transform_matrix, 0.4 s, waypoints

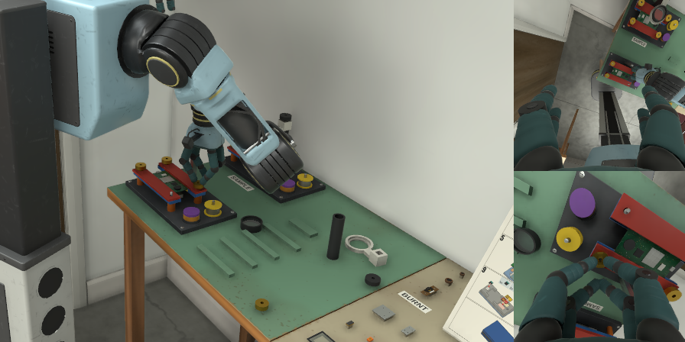R 366 -99 76, 0 0 -100, -11 99 0, 7, tips 18 -10 131, 19 13 130, -19 4 131, -19 -5 131. L 396 107 439, 0 0 -100, 0 -100 0, 112, tips 19 66 131, 19 -66 131, -19 -66 131, -19 66 131. Base. Camera -736 -825 759, 79 42 -45, 50 -86 8
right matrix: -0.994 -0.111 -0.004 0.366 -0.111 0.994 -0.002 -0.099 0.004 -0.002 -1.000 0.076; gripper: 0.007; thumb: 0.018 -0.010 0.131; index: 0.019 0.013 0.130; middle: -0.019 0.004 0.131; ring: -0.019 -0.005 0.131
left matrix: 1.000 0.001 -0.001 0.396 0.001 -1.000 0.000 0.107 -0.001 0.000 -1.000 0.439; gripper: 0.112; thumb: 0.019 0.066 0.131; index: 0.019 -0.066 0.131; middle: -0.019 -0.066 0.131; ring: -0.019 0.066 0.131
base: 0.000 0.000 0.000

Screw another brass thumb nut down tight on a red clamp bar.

right matrix: -0.973 0.229 0.004 0.367 0.229 0.973 -0.003 -0.104 -0.005 -0.002 -1.000 0.072; gripper: 0.000; thumb: 0.018 0.021 0.110; index: 0.019 -0.028 0.099; middle: -0.019 -0.037 0.094; ring: -0.019 0.036 0.094
left matrix: 1.000 0.001 -0.002 0.397 0.001 -1.000 0.000 0.107 -0.002 0.000 -1.000 0.438
